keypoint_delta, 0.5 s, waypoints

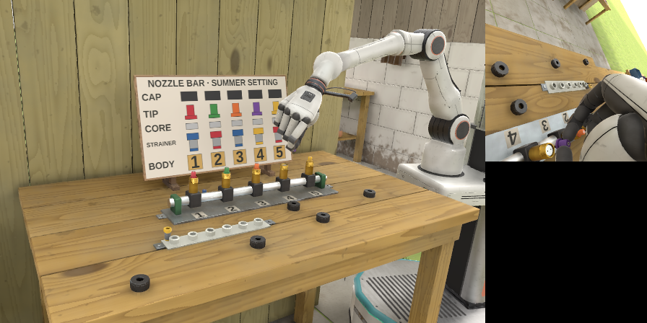R 160 322 1220, -30 95 7, -38 -5 -93, 1, tips 25 50 155, 26 81 157, 9 64 89, -15 61 79, -31 59 72. Base. Camera 467, 1 29 96, 100 -5 0

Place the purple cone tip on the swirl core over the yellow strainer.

R497500498497500495500501503t501503499i500497498m500500503r500499502l501499502 B500500500
